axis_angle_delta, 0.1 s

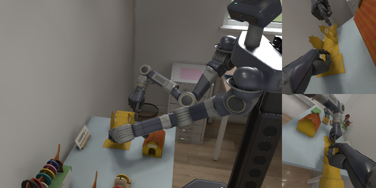R 513 -74 867, 3 14 -99, 24 96 14, 0, tips 32 78 95, 29 110 122, 5 40 64, -10 37 59, -22 37 55. L 571 140 801, 18 -9 -98, -35 92 -15, 0, tips 33 -78 95, 28 -110 122, 5 -40 64, -10 -38 59, -22 -37 54. Base. Camera 332 1019 1600, 13 -86 -48, -99 -17 3

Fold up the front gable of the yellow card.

right position: 0.1 0.0 0.1; rotation: -0.14 0.76 -0.63 0.1; thumb: 0.1 -0.1 -0.1; index: 0.0 -0.1 0.0; middle: 0.0 0.0 0.1; ring: 0.0 0.0 0.0; little: 0.0 0.0 0.0
left position: 0.0 0.0 -0.3; rotation: 0.94 0.31 -0.13 1.0; thumb: 0.0 0.0 0.0; index: 0.1 0.3 0.1; middle: 0.0 0.0 0.1; ring: 0.0 0.0 0.0; little: 0.0 0.0 0.1
base: 0.0 0.0 0.0
